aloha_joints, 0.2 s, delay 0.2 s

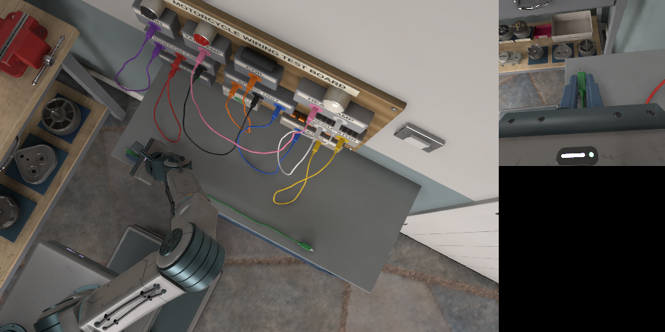R joints 38 53 39 123 -138 -25 42, 470 134 30, 1 74 -67, 100 -3 -1, 11. Torso joints 615. Base. Camera 398 -256 1335, 14 7 -99, 45 -89 0
[0.659, 0.931, 0.687, 2.142, -2.405, -0.445, 0.734, 0.10, 0.615, 0.000, 0.000, 0.000]

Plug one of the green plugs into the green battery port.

[0.849, 0.794, 0.912, 2.300, -2.181, -0.280, 0.782, 0.00, 0.615, 0.000, 0.000, 0.000]
